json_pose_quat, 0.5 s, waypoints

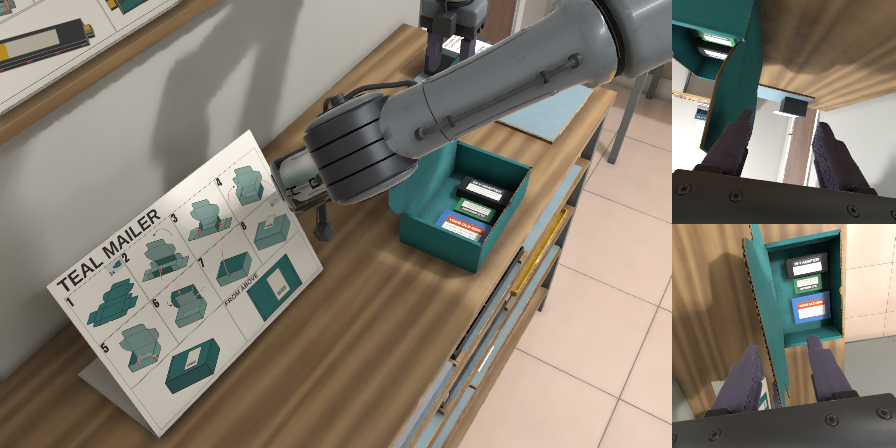R 385 -31 1182, -5 0 -100, -100 -4 5, 46. L 455 134 1030, 1 -85 -52, 100 4 -4, 60. Base. Camera -25 941 1872, 38 -58 -72, -84 -55 -1
{"right": {"position": [0.385, -0.031, 1.182], "rotation": [0.018, 0.721, -0.692, -0.015], "gripper": 0.046}, "left": {"position": [0.455, 0.134, 1.030], "rotation": [0.339, 0.597, 0.637, -0.350], "gripper": 0.060}, "base": [0.000, 0.000, 0.000]}

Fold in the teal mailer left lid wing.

{"right": {"position": [0.404, -0.030, 1.140], "gripper": 0.045}, "left": {"position": [0.455, 0.135, 1.030], "rotation": [0.339, 0.597, 0.637, -0.349]}}
